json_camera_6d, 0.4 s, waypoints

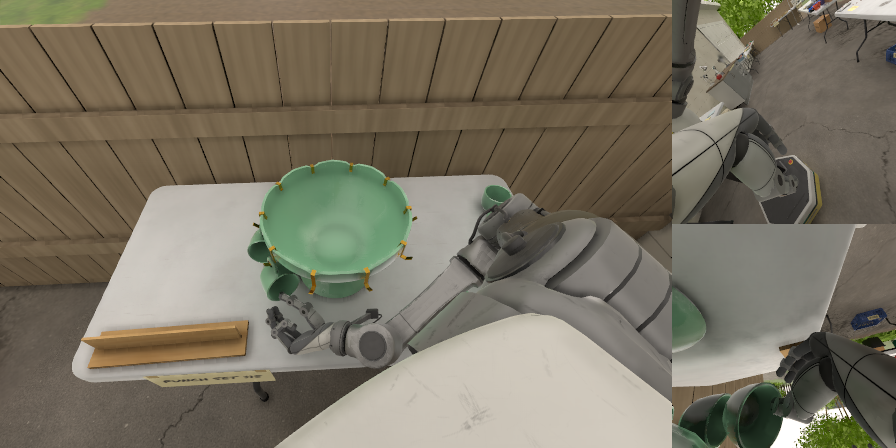R -123 180 671, -74 -62 28, -53 78 33, 31, tips 15 27 134, 26 74 135, 7 74 135, -11 44 70. L -500 175 339, 0 63 77, -28 -74 61, 21, tips 14 -25 134, 16 -76 135, 7 -47 80, -11 -43 71. Base. Head -38 50. Camera 727, 0 -64 -77
{"right": {"position": [-0.123, 0.180, 0.671], "rotation": [0.420, -0.096, 0.902, -0.531, 0.781, 0.330], "gripper": 0.031, "thumb": [0.015, 0.027, 0.134], "index": [0.026, 0.074, 0.135], "middle": [0.007, 0.074, 0.135], "ring": [-0.011, 0.044, 0.070]}, "left": {"position": [-0.500, 0.175, 0.339], "rotation": [-0.961, 0.213, -0.178, -0.278, -0.743, 0.609], "gripper": 0.021, "thumb": [0.014, -0.025, 0.134], "index": [0.016, -0.076, 0.135], "middle": [0.007, -0.047, 0.080], "ring": [-0.011, -0.043, 0.071]}, "base": [0.000, 0.000, 0.000], "head": [-0.657, 0.878]}

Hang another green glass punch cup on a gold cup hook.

{"right": {"position": [-0.017, 0.213, 0.637], "rotation": [0.430, -0.382, 0.818, -0.334, 0.774, 0.538], "gripper": 0.031, "thumb": [0.015, 0.027, 0.134], "index": [0.026, 0.074, 0.135], "middle": [0.007, 0.074, 0.135], "ring": [-0.011, 0.044, 0.071]}, "left": {"position": [-0.500, 0.176, 0.339], "rotation": [-0.961, 0.213, -0.178, -0.278, -0.743, 0.609], "gripper": 0.020, "thumb": [0.015, -0.024, 0.134], "index": [0.016, -0.076, 0.135], "middle": [0.007, -0.047, 0.080], "ring": [-0.011, -0.044, 0.071]}, "base": [0.000, 0.000, 0.000], "head": [-0.657, 0.878]}
